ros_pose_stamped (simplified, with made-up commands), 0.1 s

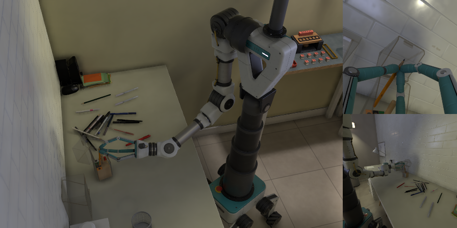R 634 -293 208, 82 -57 10, -57 -82 -2, 1, tips 0 -9 199, 6 4 199, -4 4 199. Base. Camera 1093 722 1554, -44 -53 -72, -77 64 0
pose: {position: {x: 0.6335, y: -0.2926, z: 0.2075}, orientation: {x: 0.640, y: -0.208, z: 0.709, w: 0.213}}
gripper: {position: 0.0011}
thumb: {thumb_x: 0.0000, thumb_y: -0.0088, thumb_z: 0.1989}
index: {index_x: 0.0059, index_y: 0.0039, index_z: 0.1985}
middle: {middle_x: -0.0036, middle_y: 0.0036, middle_z: 0.1989}
base: {forward: 0.0000, left: 0.0000, turn_left: 0.000}

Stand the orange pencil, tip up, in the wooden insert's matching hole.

pose: {position: {x: 0.6346, y: -0.2927, z: 0.1969}, orientation: {x: 0.642, y: -0.202, z: 0.708, w: 0.213}}
gripper: {position: 0.0000}
thumb: {thumb_x: 0.0000, thumb_y: -0.0033, thumb_z: 0.1972}
index: {index_x: 0.0002, index_y: 0.0002, index_z: 0.1963}
middle: {middle_x: 0.0027, middle_y: -0.0019, middle_z: 0.1960}
base: {forward: -0.0001, left: 0.0001, turn_left: 0.000}
